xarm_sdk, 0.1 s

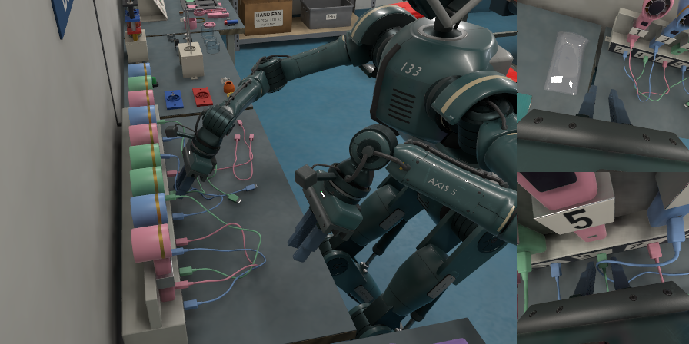R 608 -89 46, 52 0 -85, 1 -100 0, 28. L 436 351 220, 52 0 -86, 0 -100 0, 23. Base. Camera 627 926 791, -17 -80 -57, -98 22 -1
right.set_servo_cartesian([608.4, -89.1, 46.5, 179.9, -31.2, 0.7])
right.set_gripper_position(215)
left.set_servo_cartesian([436.3, 350.6, 220.1, -179.9, -31.0, -0.3])
left.set_gripper_position(180)
base.move(0.0, 0.0, 0.0)

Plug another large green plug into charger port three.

right.set_servo_cartesian([602.5, -88.9, 59.6, 179.9, -31.3, 7.7])
left.set_servo_cartesian([436.1, 350.4, 219.9, -179.9, -31.0, -0.3])
